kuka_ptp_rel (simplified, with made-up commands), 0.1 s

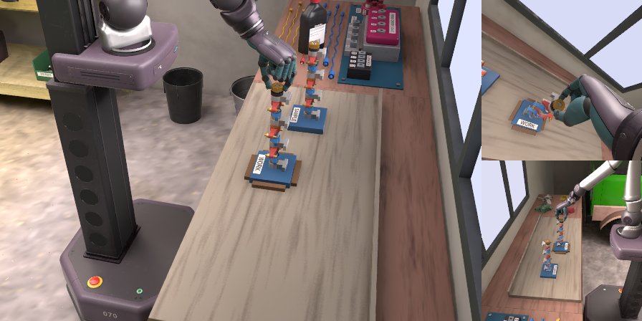R joints 36 13 14 120 35 14 -50, 481 -125 277, 0 1 -100, 100 -9 0, 12, tips 14 28 124, 15 65 126, 6 45 62, -10 42 56, -22 42 51. Torso joints 704. Base. Camera 663 -1207 864, -19 78 -59, 97 24 0

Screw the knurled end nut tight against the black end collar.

PTP_REL {A1 4.96, A2 1.55, A3 3.97, A4 -1.43, A5 2.50, A6 3.77, A7 -10.00}
GRIP(17.8)
SET_thumb({thumb_x -0.2, thumb_y -2.7, thumb_z 0.1})
SET_index({index_x -0.6, index_y 1.8, index_z 0.2})
